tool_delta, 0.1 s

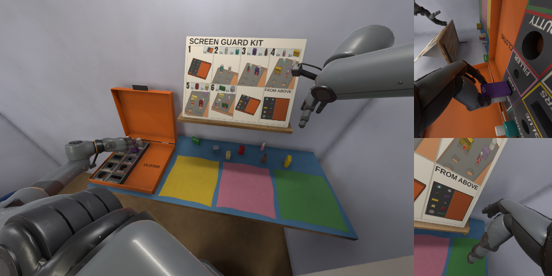R 328 252 393, 0 100 0, 57 0 82, 96, tips 17 -13 122, 29 106 123, 6 107 125, -18 107 121. L -416 532 545, 15 54 83, -98 17 7, 15, tips 16 -24 124, 25 -68 125, 6 -45 64, -14 -43 56. Base. Head 35 42. Camera 629, 0 67 74, 100 0 0

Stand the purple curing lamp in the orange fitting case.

R500500500 L503501501500500500485t501492498i499508498m500500500r500500500
